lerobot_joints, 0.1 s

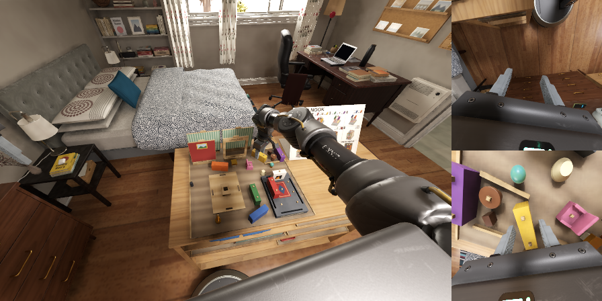R joints 79 15 -131 28 -56 31 84, 663 -371 48, 0 0 -100, -54 84 0, 48. L joints 152 45 -131 118 -79 39 -145, 421 361 462, 0 0 -100, -90 44 0, 59. Torso joints 912. Base. Head -15 47. Camera 128 -21 718, 66 -18 -73, -26 -96 0
{"right_j1.pos": 79.3, "right_j2.pos": 15.3, "right_j3.pos": -131.0, "right_j4.pos": 28.2, "right_j5.pos": -56.0, "right_j6.pos": 31.2, "right_j7.pos": 84.0, "right_grip.pos": 44, "left_j1.pos": 151.8, "left_j2.pos": 45.1, "left_j3.pos": -131.3, "left_j4.pos": 118.0, "left_j5.pos": -78.6, "left_j6.pos": 38.6, "left_j7.pos": -144.5, "left_grip.pos": 54, "t1.pos": 911.9, "forward.pos": 0.0, "left.pos": 0.0, "turn_left.pos": 0.0, "pan.pos": -15.2, "tilt.pos": 46.5}

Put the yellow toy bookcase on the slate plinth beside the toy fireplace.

{"right_j1.pos": 78.6, "right_j2.pos": 14.9, "right_j3.pos": -131.4, "right_j4.pos": 27.2, "right_j5.pos": -55.4, "right_j6.pos": 31.6, "right_j7.pos": 84.2, "right_grip.pos": 44, "left_j1.pos": 151.8, "left_j2.pos": 45.1, "left_j3.pos": -131.3, "left_j4.pos": 118.0, "left_j5.pos": -78.5, "left_j6.pos": 38.6, "left_j7.pos": -144.5, "left_grip.pos": 54, "t1.pos": 912.0, "forward.pos": 0.2, "left.pos": 0.0, "turn_left.pos": 0.0, "pan.pos": -15.2, "tilt.pos": 46.5}
